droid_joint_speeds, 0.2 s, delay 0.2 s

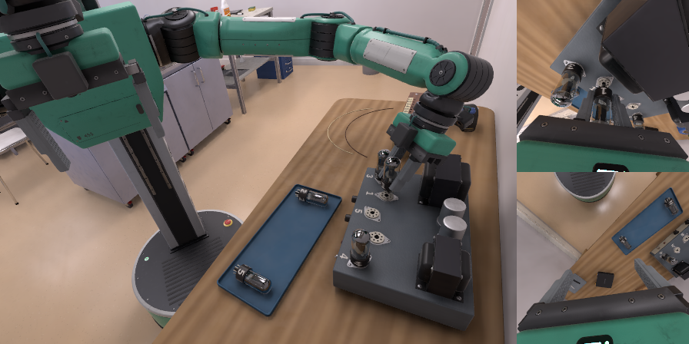R joints 111 9 -90 80 110 -97 72, 575 56 353, 0 0 -100, 0 100 0, 110. L joints 70 61 -69 68 106 -93 -98, 620 492 107, -10 -43 -90, 97 -23 0, 31. Torso joints 610. Camera 942 134 506, -77 22 -60, 39 90 -18

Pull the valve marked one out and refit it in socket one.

[0.00, -0.01, 0.00, -0.01, 0.00, 0.00, 0.00, 0.00, -0.04, 0.00, 0.00, 0.02, 0.00, 0.05, 0.01, 0.81, 0.000]
